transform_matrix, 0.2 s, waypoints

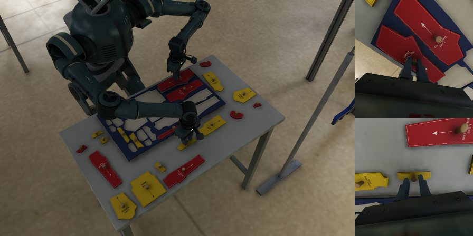R 567 -73 835, 0 0 -100, -8 -100 0, 24. L 296 188 848, -1 0 -100, 21 -98 0, 13. Base. Camera 1004 -690 1998, -38 47 -80, 78 63 0
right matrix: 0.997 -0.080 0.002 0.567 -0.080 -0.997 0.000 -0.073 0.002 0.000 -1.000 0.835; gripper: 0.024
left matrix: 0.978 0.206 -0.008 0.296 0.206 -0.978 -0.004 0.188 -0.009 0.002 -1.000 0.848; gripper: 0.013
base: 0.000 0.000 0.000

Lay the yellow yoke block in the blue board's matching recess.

right matrix: 0.997 -0.080 0.002 0.568 -0.080 -0.997 0.000 -0.073 0.002 0.000 -1.000 0.824
left matrix: 0.978 0.207 -0.008 0.295 0.207 -0.978 -0.005 0.187 -0.008 0.003 -1.000 0.838; gripper: 0.000
